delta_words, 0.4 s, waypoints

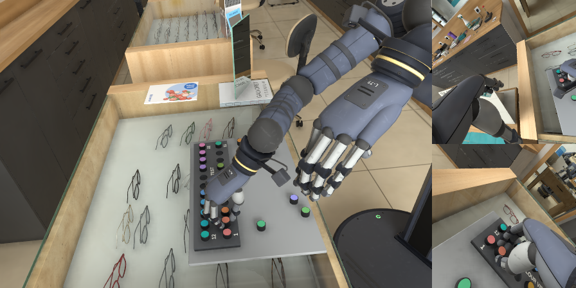R -29 596 493, -2 100 -1, -93 -2 -36, 15, tips 14 31 125, 24 62 125, 6 61 126, -10 41 61, -22 40 55. L 142 320 348, 0 100 0, 89 0 46, 96, tips 15 12 123, 21 -106 124, 4 -106 125, -13 -107 122, -28 -104 102. Base. Camera 1435, -5 61 79, 100 9 0

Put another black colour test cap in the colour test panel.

R right 1 up 3 open 8t500496500i500505500m500505500r500500500l500500500 L right 0 B500500500
